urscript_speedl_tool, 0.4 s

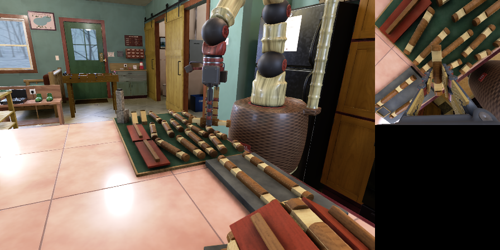R 82 207 741, 0 100 1, 26 -1 97, 24. Camera 331, 0 30 95, 100 -1 0

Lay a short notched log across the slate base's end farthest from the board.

speedl(in_tool([-0.151, -0.179, 0.005, 0.01, 0.01, -0.42]), a=5)
rq_move(254)
